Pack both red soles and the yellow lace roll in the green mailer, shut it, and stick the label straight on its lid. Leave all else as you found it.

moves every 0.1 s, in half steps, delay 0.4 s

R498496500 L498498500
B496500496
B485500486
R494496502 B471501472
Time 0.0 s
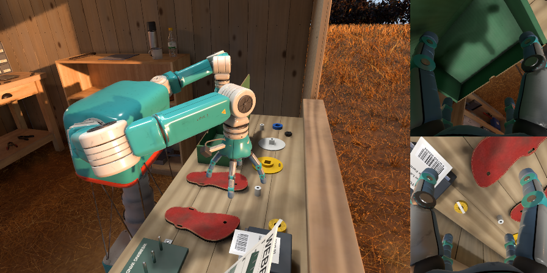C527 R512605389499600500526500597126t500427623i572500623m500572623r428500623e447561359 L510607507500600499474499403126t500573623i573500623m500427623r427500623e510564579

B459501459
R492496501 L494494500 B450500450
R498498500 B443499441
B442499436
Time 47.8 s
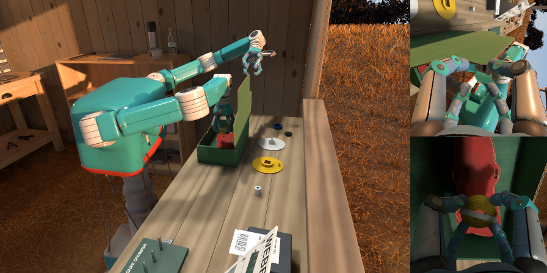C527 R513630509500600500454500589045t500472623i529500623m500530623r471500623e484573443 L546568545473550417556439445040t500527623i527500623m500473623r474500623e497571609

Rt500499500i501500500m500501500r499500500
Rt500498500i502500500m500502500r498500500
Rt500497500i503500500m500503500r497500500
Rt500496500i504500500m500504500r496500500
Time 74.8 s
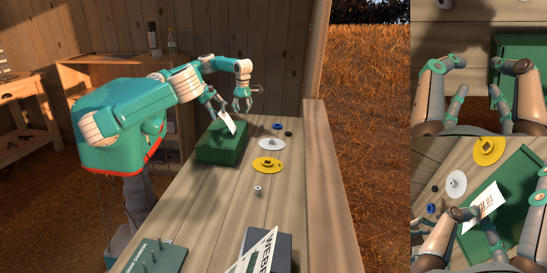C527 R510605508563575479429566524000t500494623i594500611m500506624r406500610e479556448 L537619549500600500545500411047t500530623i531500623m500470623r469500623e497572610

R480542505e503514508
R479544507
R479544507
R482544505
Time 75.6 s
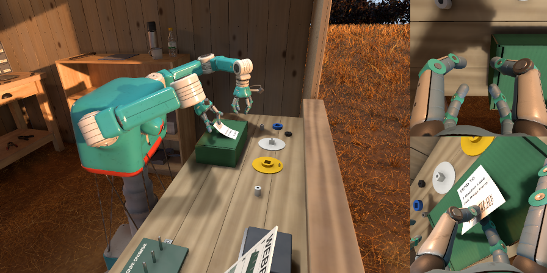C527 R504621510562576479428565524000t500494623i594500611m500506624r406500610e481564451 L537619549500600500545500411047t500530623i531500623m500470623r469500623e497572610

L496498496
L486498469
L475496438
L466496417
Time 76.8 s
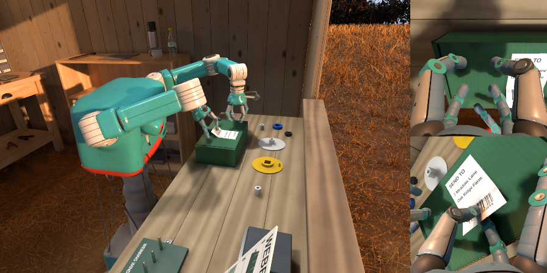C527 R503626510562576479428565524000t500494623i594500611m500506624r406500610e481566452 L526619520500600500545500411047t500530623i531500623m500470623r469500623e505570587

L473530492
L484532503
L494526504
L498514502
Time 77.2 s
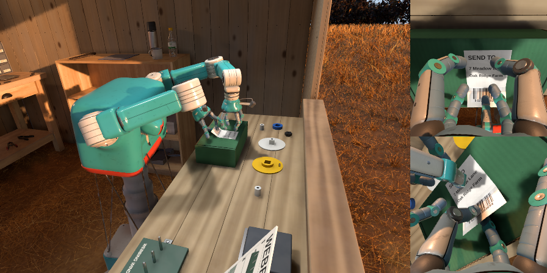C527 R503626510562576479428565524000t500494623i594500611m500506624r406500610e481566452 L518621505500600500545501411047t500530623i531500623m500470623r469500623e507571576

hold
Lt500501500
hold
Rm500498499 L500508502
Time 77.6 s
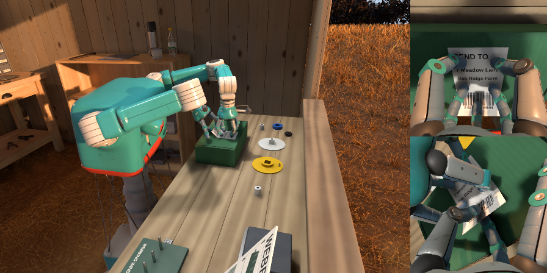C527 R503626510562576479428565524000t500494623i594500611m500506624r406500610e481566452 L515627504500600500545500411047t500530623i531500623m500469623r469500623e507574577

Rm500499500 L500512502
R498494502t500499500m500501500 L500516502
R498492502t500497500m500502499 L500516502
R498490500t500496500m500503499
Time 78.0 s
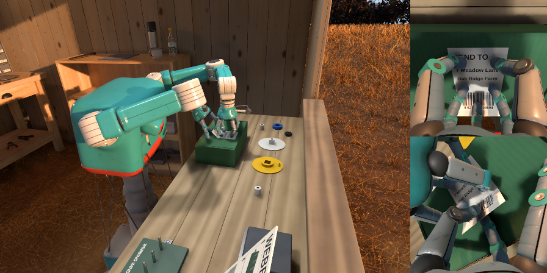C527 R503626510562576479428565524000t500494623i594500611m500507624r406500610e481566452 L515627504500600500545500411047t500530623i531500623m500469623r469500623e507574577

Rt500495500m500502498 Lt500502501
R496492502t500488500i501500499m500509497r499500499
R483492507502500504500m500509496
R467492512503500510500i502500498m500508496r498500498
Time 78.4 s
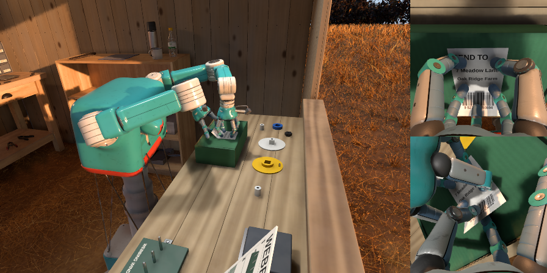C527 R503625510562576479428566524004t500493623i594500611m500511626r406500610e481565452 L515627504501600500545499411047t500530623i531500623m500469623r469500623e507574577

R457492517505498512500m500504496e502512506 Li502500501m500500499
R453488517505498512500i503500497 Lt500505502r500500501
R452478504507498519500r497500497e499488492 Li504500502m500501500
R451468488506498523500t500494500i503500497m500507497e496468478 Lt500507502i505500502
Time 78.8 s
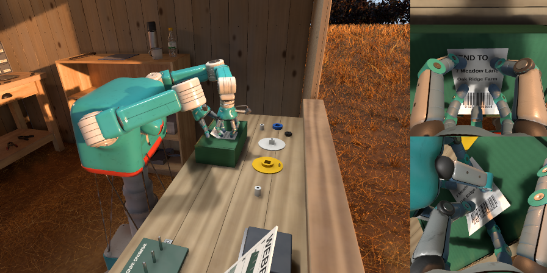C527 R502625510561577479428564525025t500482623i594500611m500521624r406500611e481565452 L515627504500600500545500411046t500528622i529500622m500469623r469500623e507574577

R451458464508500525500t500486500i502500498m500514497e500470448 Lt500507502i506500502
R460458439510500527500t500484500m500514501r498500498e504484418 L502516502502500498500i501500500
R472464420508500527500m500509502 Lt500499500m500500501r503500501
R476466414506500523500t500495500i502500498m500504502 Lt500497499i498500499
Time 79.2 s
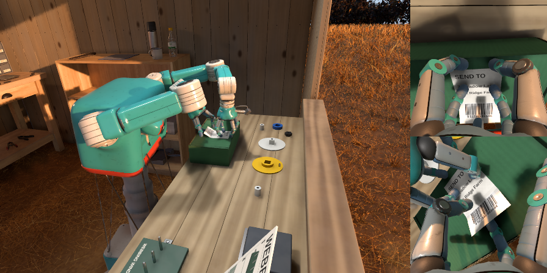C527 R494623511552583483421555526030t500480623i594500611m500523623r406500610e481564450 L515627504500600499545499411046t500528623i529500623m500469623r467500623e507574577

R476468414506500523500
R478470414506502523500m500500501 Lr504500501
R480472420507502521500i502500498
R483476433505500516500
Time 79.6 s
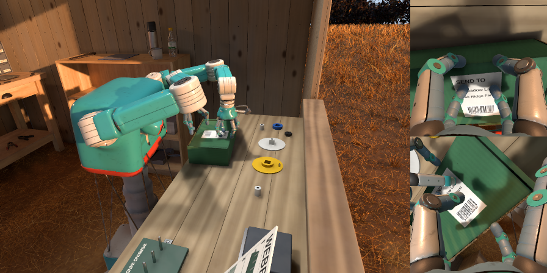C527 R485614497536593488412538529059t500464623i593500611m500536622r406500611e481561430 L515627504500600499545499411051t500533624i532500624m500469623r467500623e507574577

R489484461503500510500i502500498 Lr505500501
R497494488500500504500i504500496
Lm500500501r505500501
hold
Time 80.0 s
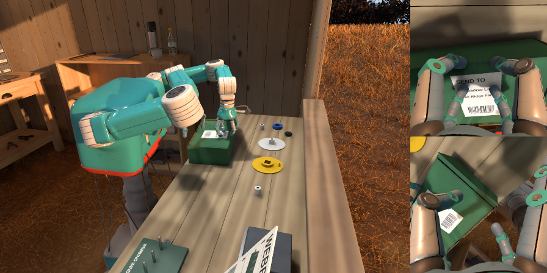C527 R479608479521598493407522531060t500463623i592500612m500537623r406500611e477562409 L515627504499600499545500410049t500531623i531500623m500469623r467500623e507574577

Lm500500502
Lr505500501
R504498500 Lr506500501
Lm500500501
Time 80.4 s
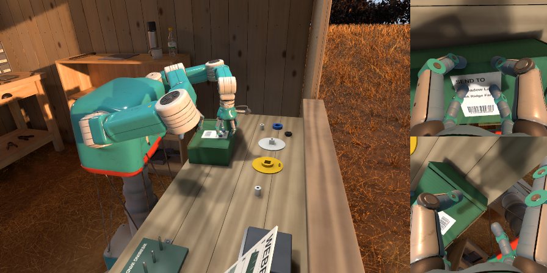C527 R478607476518598494407519531060t500463623i592500612m500537623r406500611e476563408 L515627504499600499545500410049t500531623i531500623m500469623r468500623e507574577

Lr506500500
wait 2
R498496468 L502500504
R493492433 L496482506
R488490413 L463472511m500499500r505500499
R485488409 L426472519m500500499r498500499
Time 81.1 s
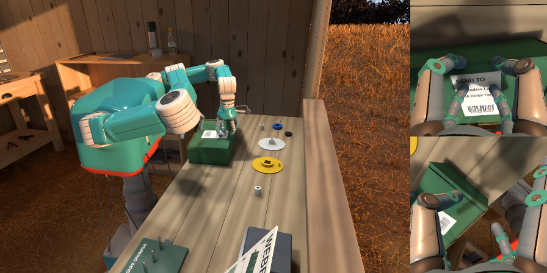C527 R479607476518598494407519531060t500463623i592500612m500537623r406500611e476563408 L515627504499600499545500410048t500531623i531500623m500469624r468500624e507574577

R484490415 L412490524r496500500
R487492427e439502429 L418510520
R493496457 L451524512r497500500
R497496488 L482530505
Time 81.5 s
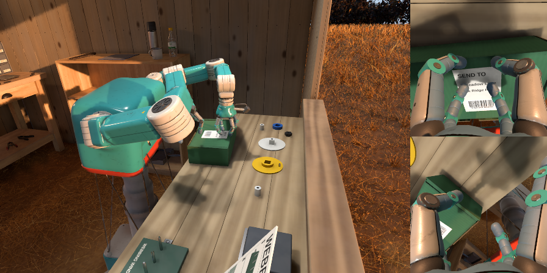C527 R478606461518598494407519531060t500463623i592500612m500537623r406500611e467564391 L509624506500600500545500411048t500531623i531500623m500469624r474500623e507571579

R500498500 L496522502
hold
hold
hold
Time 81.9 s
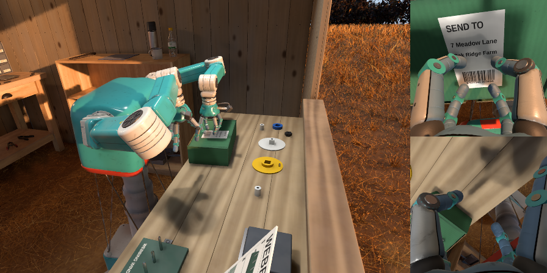C527 R476605448518598494407519531060t500463623i592500612m500537623r406500611e459565381 L496627509501600500545500411048t500531623i531500623m500470623r470500623e507572581

Li500500501
R498498500
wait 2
L500508502t500500501
L502510500
L516510497
L531510494
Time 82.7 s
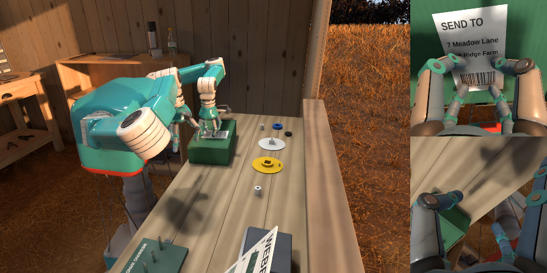C527 R476605448518598494407519531060t500463623i592500612m500537623r406500611e459565381 L496628509501600499545499411048t500531623i531500623m500470623r470500623e507572581

L541510493i502500501
L543510493t500504501i504500501
L541510493t500505501i505500502
L538510495t500506501i506500502
L526510498t500507502i507500502
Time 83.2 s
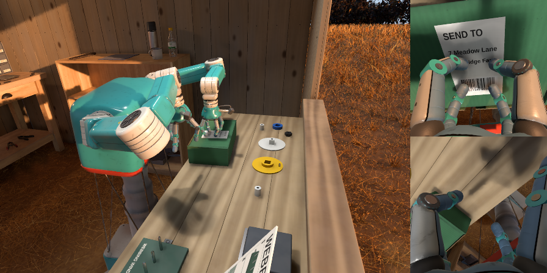C527 R475605448518598494407519531060t500463623i592500612m500537623r406500611e459565381 L500627508501600499545499411044t500527623i527500622m500469623r469500623e507573581

hold
L506512500t500506502i508500502
Lt500507502i509500502
L504506502
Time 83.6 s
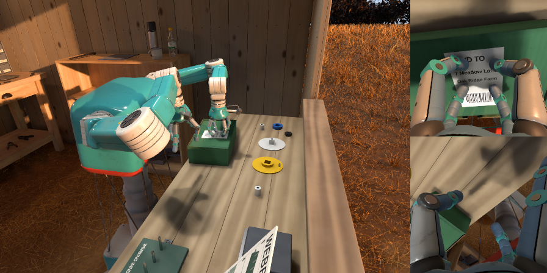C527 R475605448518598494407519531060t500463623i592500612m500537623r406500611e459565381 L507627507501600499545499411046t500529622i527500622m500469623r469500623e507574580

L492482505t500508502i509500502r501500500
L475458512502500504500i508500502
L442462524502500504500t500499500i500500501e492472521
L411484536502500504500t500496499i496500499e492480525
L401498541502500506500t500495499i495500499e494490528
L401498541501498508500e494492522
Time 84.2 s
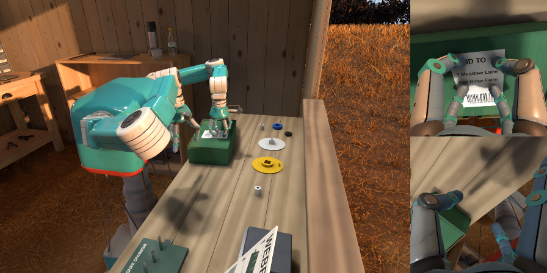C527 R476605448518598494407519531060t500463623i592500612m500537623r406500611e459565381 L506625507500600500545500411052t500535624i535500624m500469623r469500623e506571580

L401500541503498508500e495488514
L405504539504500506500e498492506
L428524531
L456544519502500504500
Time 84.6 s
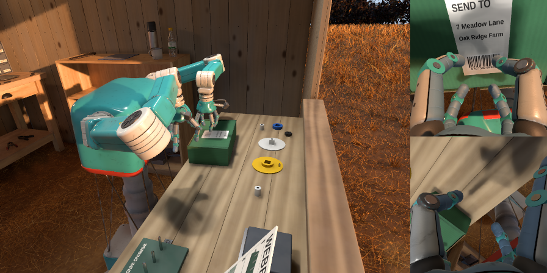C527 R476605448518598494407519531060t500463623i592500612m500537623r406500611e459565381 L487622515496600501545502411049t500532624i532500624m500469623r469500623e505568586

L485550507
L504544500
L518526499
L528506498
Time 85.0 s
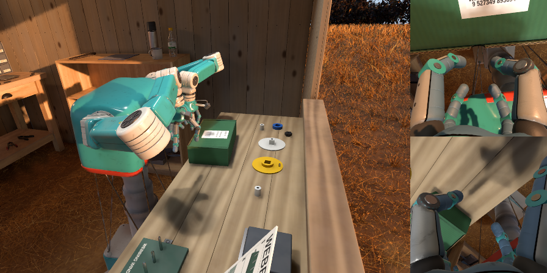C527 R476605448518598494407519531060t500463623i592500612m500537623r406500611e459565381 L469626523493600502545505411048t500531623i532500624m500469623r469500623e505569586

L534500499
L534500499i501500500
L534498497
L534498497i502500500
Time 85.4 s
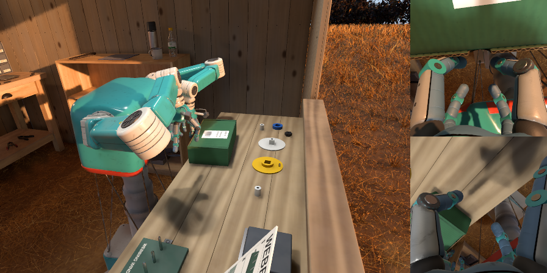C527 R476605448518598494407519531060t500463623i592500612m500537623r406500611e459565381 L471634523492600503545506411048t500531623i530500623m500469623r469500623e506574587

L532498498
L530498498i503500500
L518498497
L506498498i503500500
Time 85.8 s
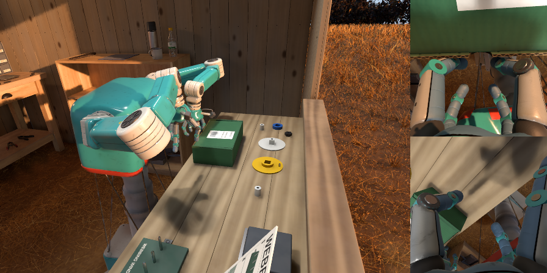C527 R476605448518598494407519531060t500463623i592500612m500537623r406500611e459565381 L479634522492600503545506411048t500531623i529500623m500469623r469500623e505575590

Li503500500
Li502500500
hold
hold
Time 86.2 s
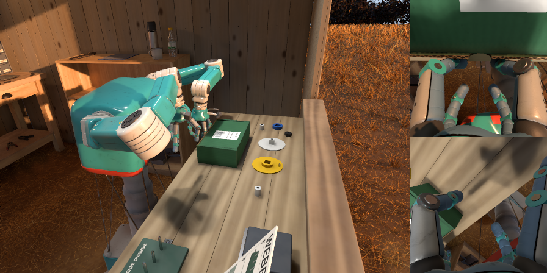C527 R476605448518598494407519531060t500463623i592500612m500537623r406500611e459565381 L484634522492600503545506411048t500531623i531500623m500469623r469500623e505575591

L496464504
L497432512t500504500i506500500m500496500r496500500
L513426537498502498500t500513500i512500500m500487500r487500500
L534436561498502496500t500515500i514500500m500485500r484500500
L547446574498502496500m500488500r488500500
L551450576498502496500
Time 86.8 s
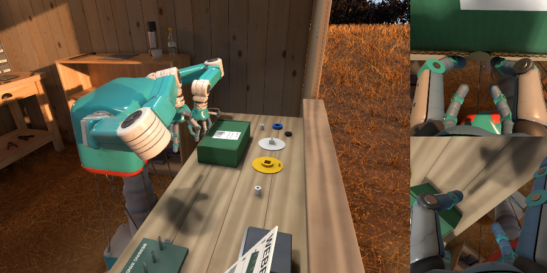C527 R476605448518598494407519531060t500463623i592500612m500537623r406500611e459565381 L484629522492600503545506411048t500531623i532500623m500469623r469500623e504571592

L552454578498502494500e448480576
L550454578498502494500
L549456572498502494500
L542464561500502496500
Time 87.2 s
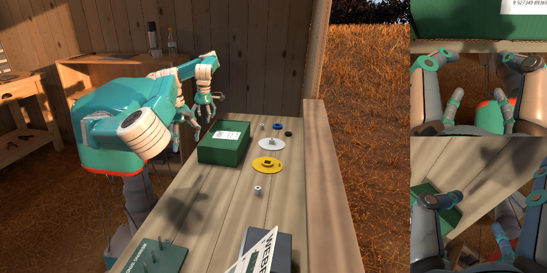C527 R476605448518598494407519531060t500463623i592500612m500537623r406500611e459565381 L492616536495600501544503410077t500545623i545500623m500455623r455500623e495566610

L523478538
hold
L500498500500500498500
hold
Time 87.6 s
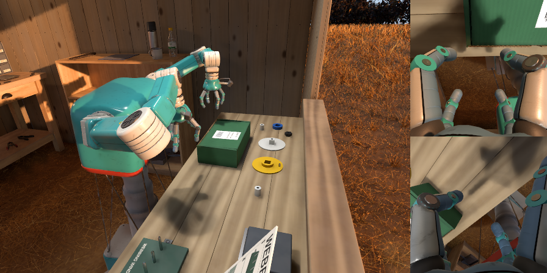C527 R476605448518598494407519531060t500463623i592500612m500537623r406500611e459565381 L503607552499600500543500410079t500546623i547500623m500454623r454500623e485564623

hold
hold
hold
hold
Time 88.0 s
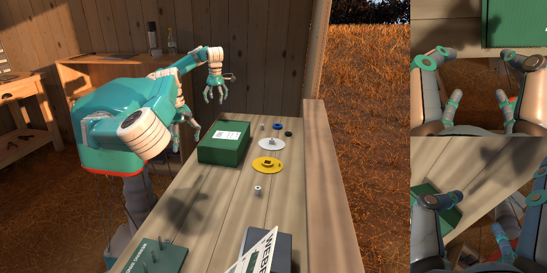C527 R476605448518598494407519531060t500463623i592500612m500537623r406500611e459565381 L505605555500600500542500409079t500546623i547500623m500454623r454500623e484564623

hold
hold
hold
hold
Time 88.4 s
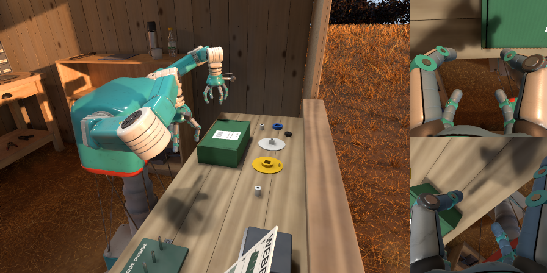C527 R476605448518598494407519531060t500463623i592500612m500537623r406500611e459565381 L505605555500600500542500409079t500546623i547500623m500454623r454500623e484564623

hold
hold
hold
hold
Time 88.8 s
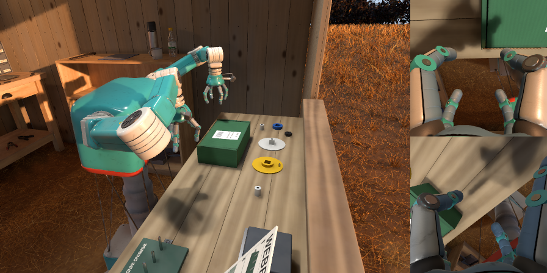C527 R476605448518598494407519531060t500463623i592500612m500537623r406500611e459565381 L505605555500600500542500409079t500546623i547500623m500454623r454500623e484564623

done
